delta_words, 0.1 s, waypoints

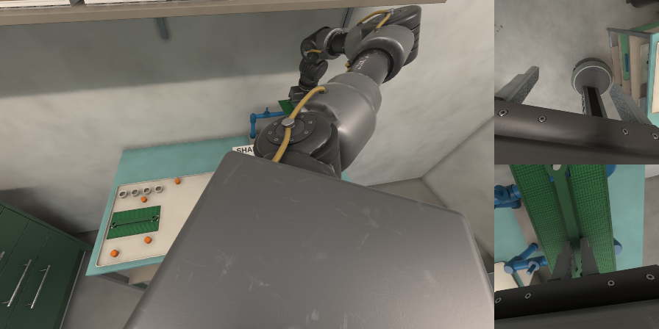R 224 522 719, -3 99 13, 98 0 18, 13. L -564 368 -224, 0 100 0, 34 0 94, 110. Base. Head -70 51. Camera 759, 0 78 63, 100 0 0

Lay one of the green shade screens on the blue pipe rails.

R right 5 down 1 away 3 tipaway 0 close 13 L left 1 near 1 B500500500 E504500
